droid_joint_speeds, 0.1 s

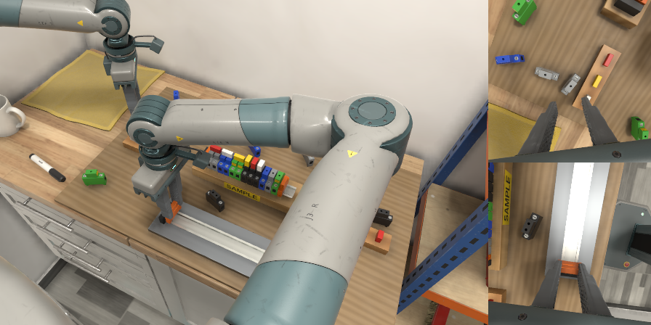R joints 95 6 -100 117 -90 80 16, 419 68 81, 0 0 -100, -100 -7 0, 29. L joints 102 51 -107 103 -84 81 -1, 602 317 112, 0 0 -100, -78 -62 0, 44. Torso joints 728. Base. Camera 120 -258 748, 57 29 -77, 49 -87 4

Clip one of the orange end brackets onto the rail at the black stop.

[0.00, 0.00, 0.00, 0.00, 0.00, 0.00, 0.00, 1.00, -0.03, -0.10, -0.01, -0.11, 0.04, -0.02, 1.16, 0.65, 0.000, 0.000, 0.000, 0.00]
